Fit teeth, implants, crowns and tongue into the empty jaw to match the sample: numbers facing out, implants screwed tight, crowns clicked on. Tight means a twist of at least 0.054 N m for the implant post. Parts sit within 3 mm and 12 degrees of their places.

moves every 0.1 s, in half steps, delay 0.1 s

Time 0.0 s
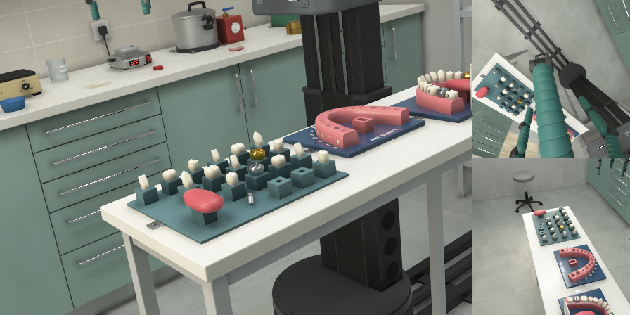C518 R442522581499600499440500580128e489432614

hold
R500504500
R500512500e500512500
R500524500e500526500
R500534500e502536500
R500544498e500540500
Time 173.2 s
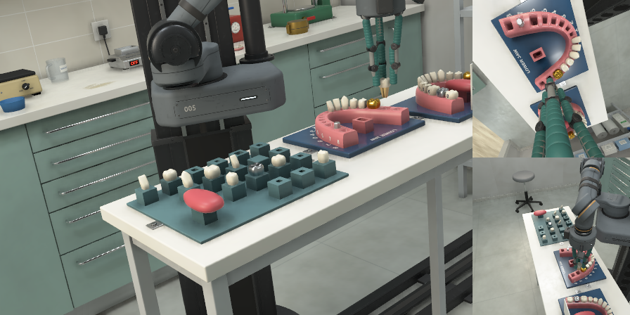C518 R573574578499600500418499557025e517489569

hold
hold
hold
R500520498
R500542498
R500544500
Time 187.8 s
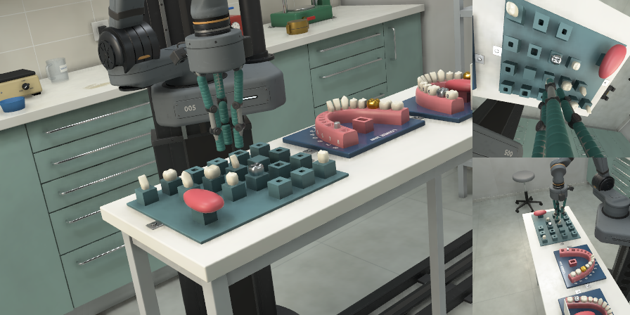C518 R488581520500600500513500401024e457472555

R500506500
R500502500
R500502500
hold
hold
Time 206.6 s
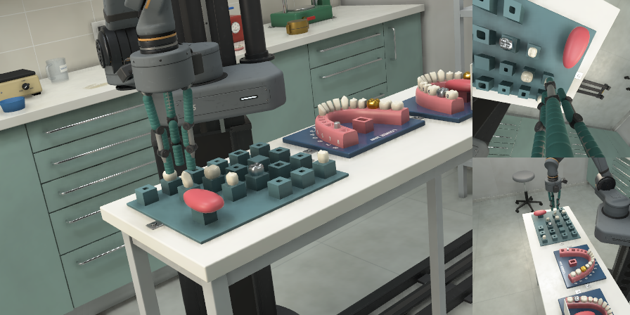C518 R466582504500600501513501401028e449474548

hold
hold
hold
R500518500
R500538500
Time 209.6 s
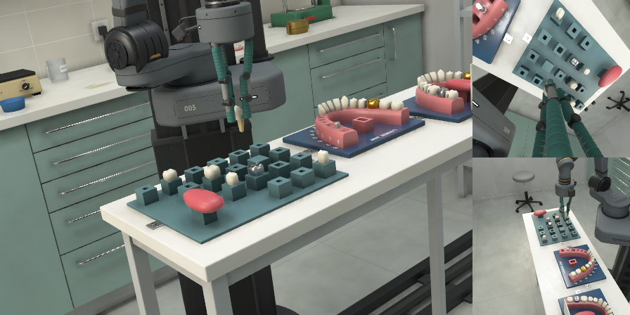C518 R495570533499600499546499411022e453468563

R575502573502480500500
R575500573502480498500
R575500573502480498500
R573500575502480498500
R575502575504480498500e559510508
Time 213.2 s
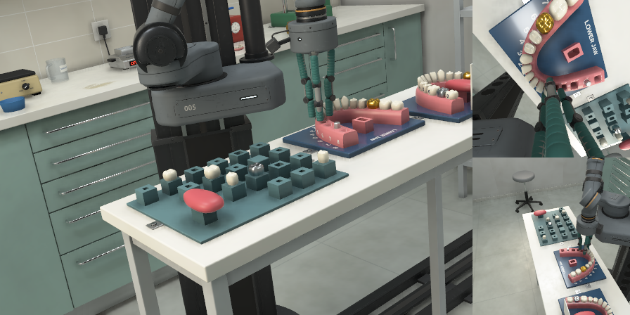C518 R537587575500600500577500436028e491475567

R499456488500506500500
R496466474500514502500
R494478448500522502500
R493488422500530500500
R490496406500534500500
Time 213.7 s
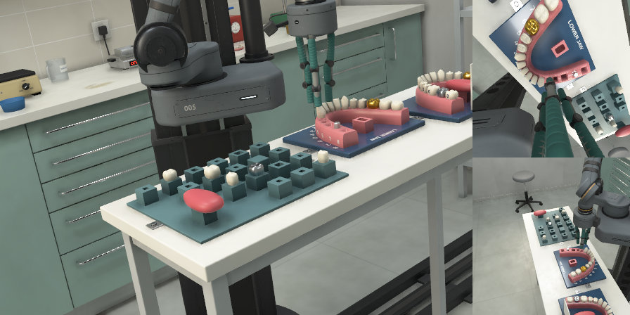C518 R536577566500600501568501427028e486473563

R487500401498536500500
R487500401498538500500
R489500401498538500500
R489502399498538500500
R489502401498538500500
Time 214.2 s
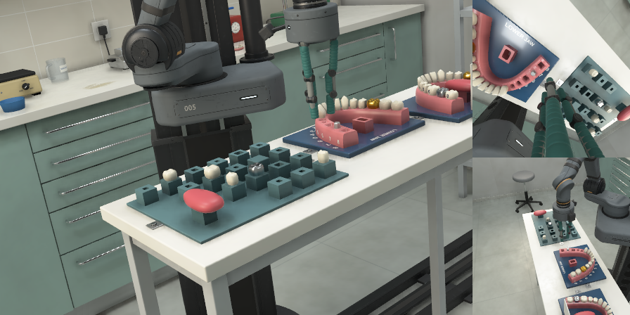C518 R533577539500600501539501408028e485475553

R489504402498536500500
R490506408498534500500e503522460
R493510428498528500500
R495512450498520500500
R498514474496510500500
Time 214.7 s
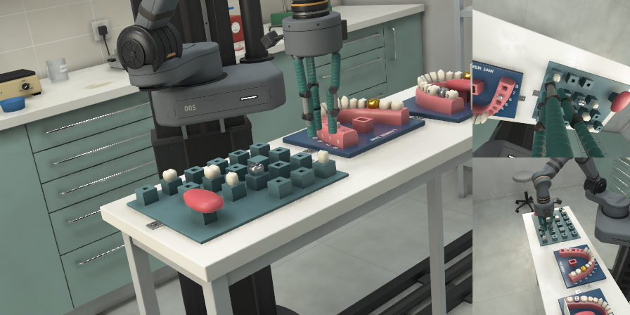C518 R531579517500600501511501401028e486479544

R501514492
R500512502
hold
R500502500
R500502500
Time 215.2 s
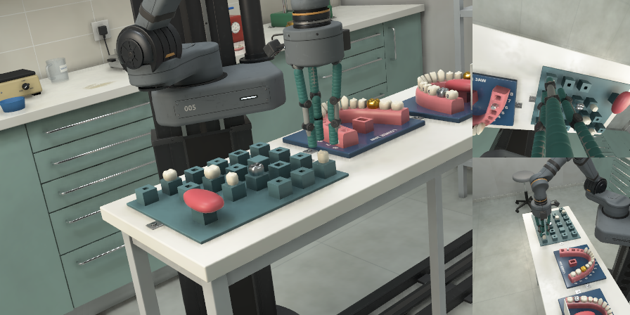C518 R530582514499600500506500400028e487480542

hold
hold
hold
R500518500
R500536500
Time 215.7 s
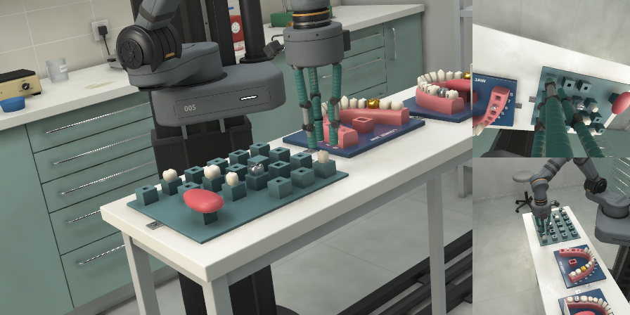C518 R530583514499600500506500400028e488481542

R500536500
R500526500
R500512500
hold
hold
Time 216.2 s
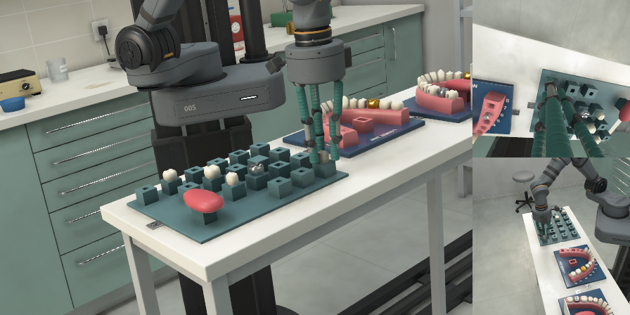C518 R530589514499600500506500400028e490483540

R500500500500500500487
hold
hold
hold
hold
hold
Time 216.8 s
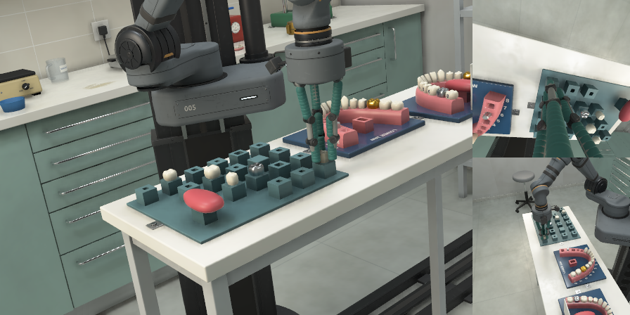C518 R530589514499600500506500400018e490483540

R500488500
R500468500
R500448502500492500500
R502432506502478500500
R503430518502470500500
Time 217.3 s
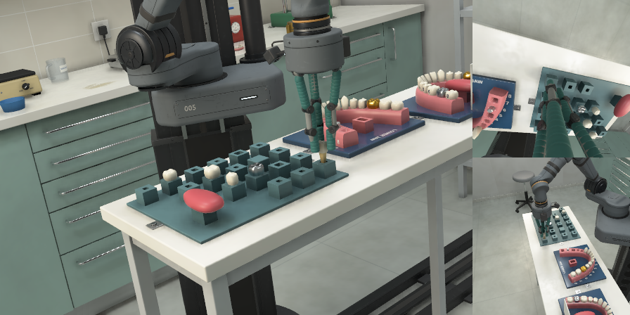C518 R530583514500600500509500400018e487480542

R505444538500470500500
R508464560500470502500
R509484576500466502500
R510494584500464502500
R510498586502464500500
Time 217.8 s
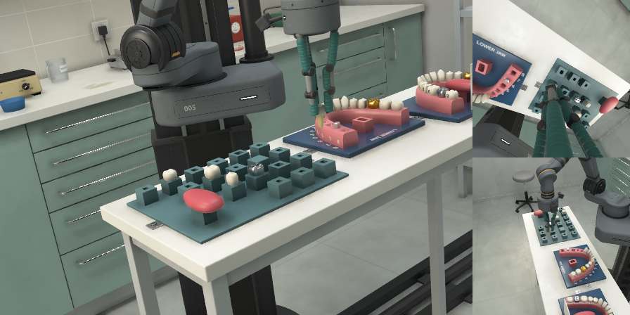C518 R532570526500600500537500407018e483474550

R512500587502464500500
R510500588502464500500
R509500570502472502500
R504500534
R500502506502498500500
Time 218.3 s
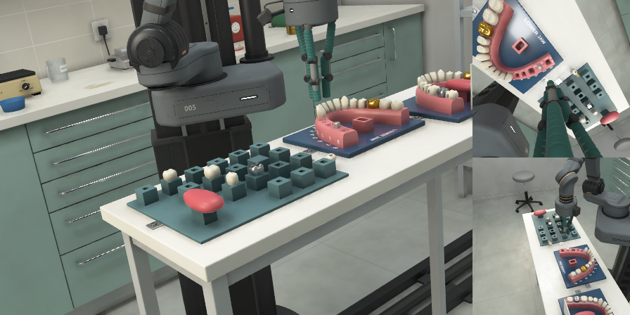C518 R535570549500600499565500424015e482472558

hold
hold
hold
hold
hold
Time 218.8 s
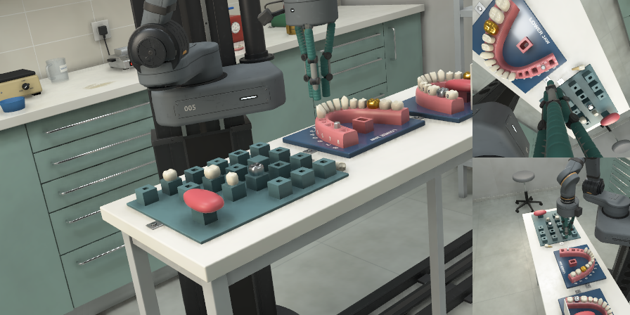C518 R535570550500600500565500424015e482472558

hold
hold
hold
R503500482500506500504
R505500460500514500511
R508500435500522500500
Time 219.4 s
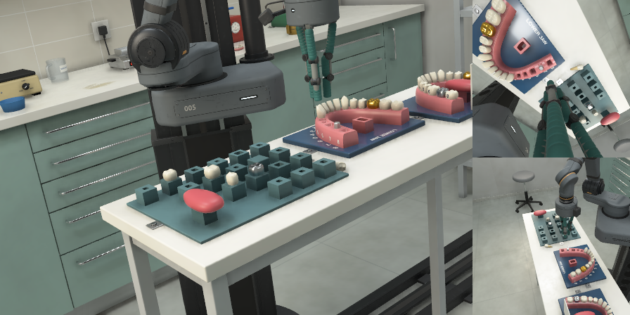C518 R535570547500600500563500422017e482472558

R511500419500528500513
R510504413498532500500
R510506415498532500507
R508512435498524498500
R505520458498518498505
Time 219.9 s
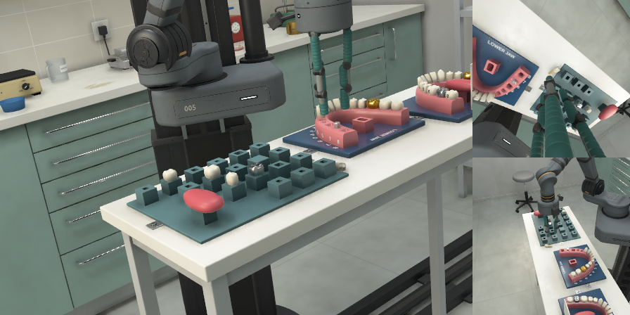C518 R538571524500600501538501408037e489476547

R501534482498518500500
R500546496498518500504
R502548500498514498500
R500542500500512498500
R498530500
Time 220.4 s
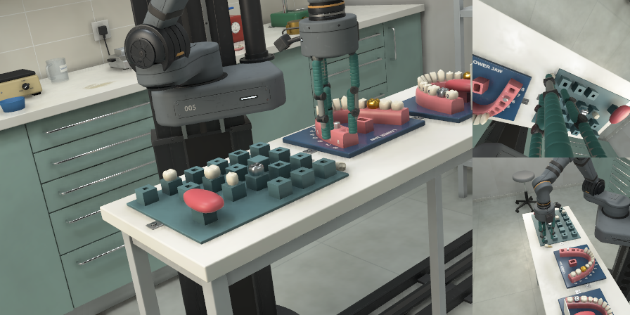C518 R538583522500600500524500403045e493480544

R500520502
R502512502498500500500
R500506500
hold
hold
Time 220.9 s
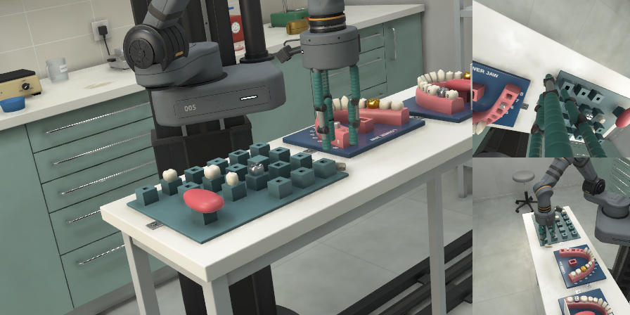C518 R538586522500600500523500403045e494481544

R500500500
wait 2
R497506510500500500490
R495512518500498500481
R494512522
R494512522500498500476
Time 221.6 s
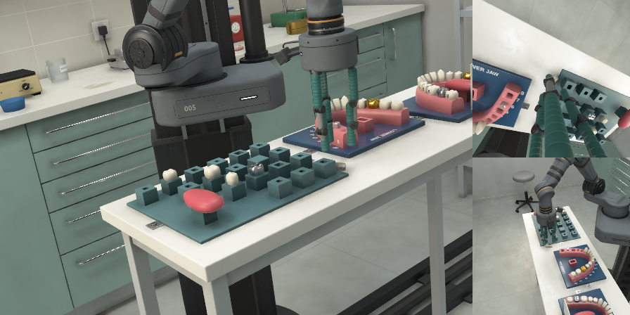C518 R538587524500600500524500403041e494481545

R493512520
R493514520
R497526512
R498534504
R500532500
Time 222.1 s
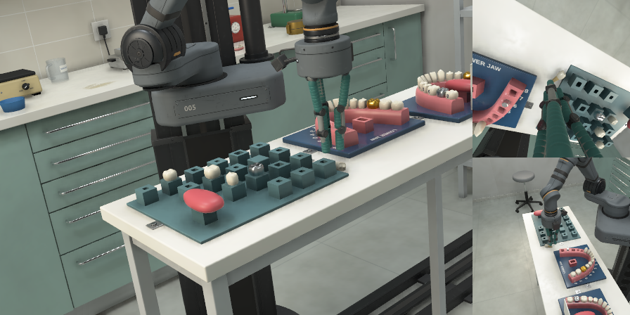C518 R536592529500600499525499403017e494481547

R500524500
R500518500
R500510500
R500504500
hold
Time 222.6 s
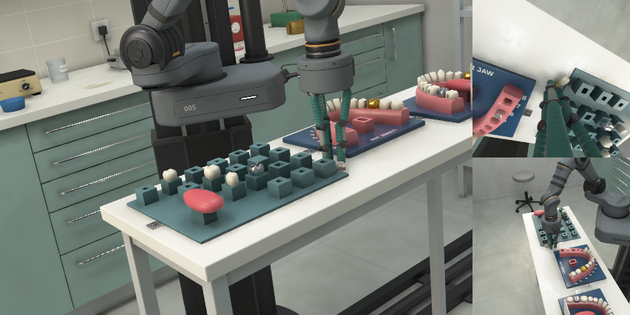C518 R536598529500600500525500403017e497484546

hold
R500500500500498500493
hold
hold
hold
R500500500500500500497
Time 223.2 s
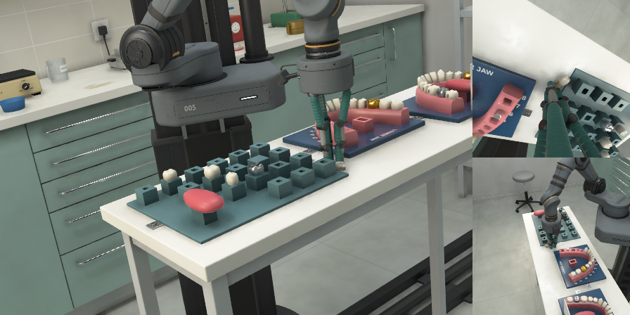C518 R536598529500600500526500403011e497484546

hold
hold
hold
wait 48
R502496500
R506488498
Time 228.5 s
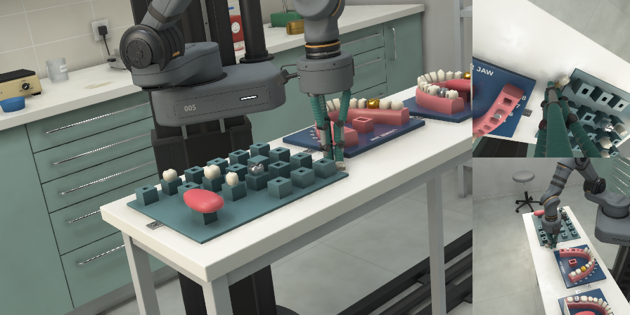C518 R536598529500600500526500403010e497484546

R516488493500502500500
R525494486500504500500
R527500486500510500500
R523500490500524500500
R518500497500532500500e508512497
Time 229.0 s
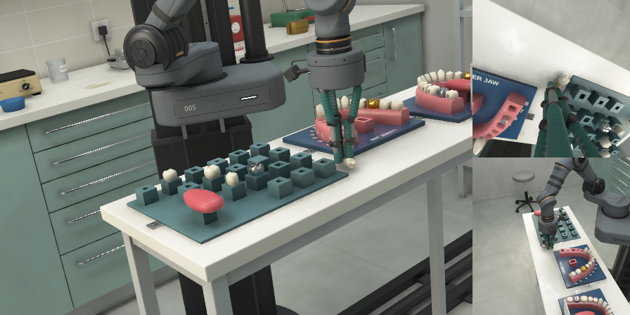C518 R541596526500600500519500402010e499485544

R516500499500534500500
R514500499500536500500
R516500499498536498500
R518500503498534498500
R517500507500534500500
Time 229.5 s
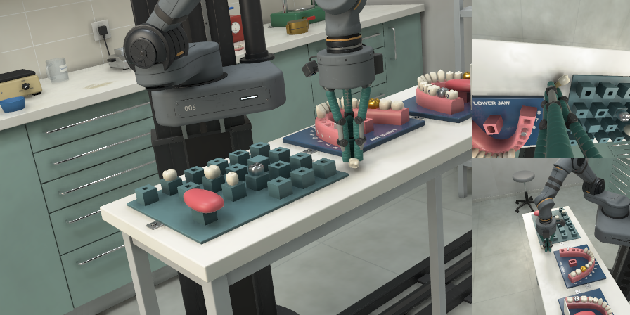C518 R546596526500600500486500401010e502487544

R517500507500534500500
R516500505500534500500
R515500507500534500500
R515502509500534500500
R513504507500528498500
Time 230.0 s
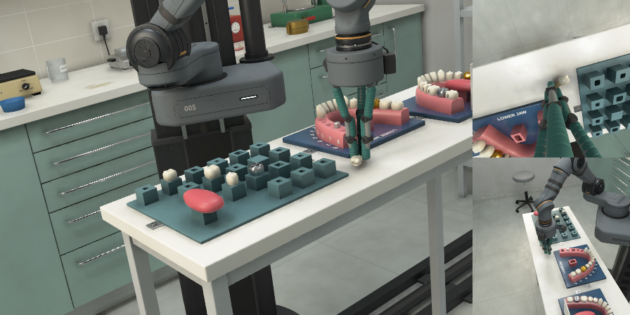C518 R551596528500600500452500413010e506488545

R508510503
R504512502
hold
hold
hold
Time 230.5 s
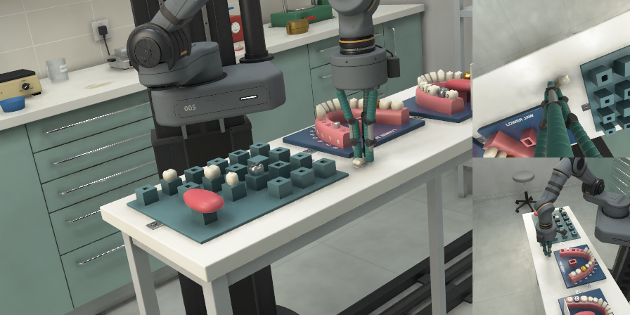C518 R552598529500600500447500415010e507489545

hold
R498500500500500500509
hold
R500500500
hold
hold
